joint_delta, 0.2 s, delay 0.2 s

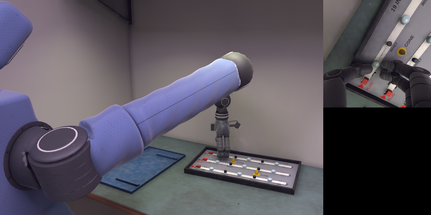R joints 108 28 -125 67 -72 25 -79, 964 -328 20, -1 0 -100, -89 -45 1, 17, tips 0 -22 159, 15 19 161, -15 17 160. Torso joints 540. Base. Camera -411 -719 635, 86 44 -26, 44 -90 -3

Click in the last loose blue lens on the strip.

R507504501504495502497501t500501499i500501500m500501500 B500500500
